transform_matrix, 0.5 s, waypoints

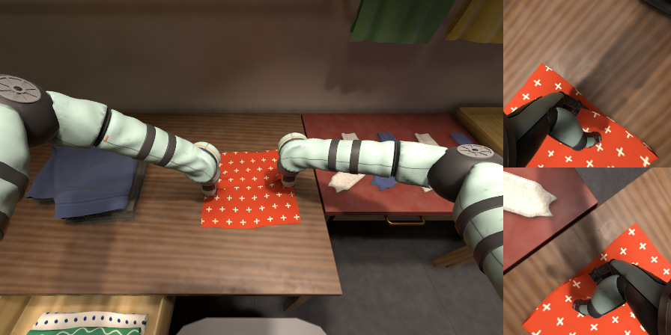R 587 -107 791, 81 7 -59, -58 -5 -81, 21, tips 12 22 104, 18 56 106, 3 57 106. L 557 124 790, 81 -3 -58, 58 -2 81, 21, tips 12 -23 104, 18 -56 106, 4 -56 106. Base. Head 0 41. Camera 161 0 1332, 63 0 -77, 0 -100 0
right matrix: 0.085 -0.585 0.807 0.587 -0.996 -0.052 0.067 -0.107 0.003 -0.810 -0.587 0.791; gripper: 0.021; thumb: 0.012 0.022 0.104; index: 0.018 0.056 0.106; middle: 0.003 0.057 0.106
left matrix: 0.038 0.584 0.811 0.557 0.999 -0.024 -0.030 0.124 0.002 0.811 -0.585 0.790; gripper: 0.021; thumb: 0.012 -0.023 0.104; index: 0.018 -0.056 0.106; middle: 0.004 -0.056 0.106
base: 0.000 0.000 0.000
head: 0.001 0.722

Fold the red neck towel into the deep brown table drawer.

right matrix: 0.085 -0.585 0.807 0.553 -0.996 -0.052 0.067 -0.107 0.003 -0.810 -0.587 0.791; gripper: 0.024; thumb: 0.012 0.021 0.104; index: 0.018 0.058 0.106; middle: 0.003 0.058 0.106
left matrix: 0.038 0.584 0.811 0.523 0.999 -0.024 -0.030 0.124 0.002 0.811 -0.585 0.792; gripper: 0.024; thumb: 0.012 -0.020 0.104; index: 0.018 -0.057 0.106; middle: 0.004 -0.058 0.106
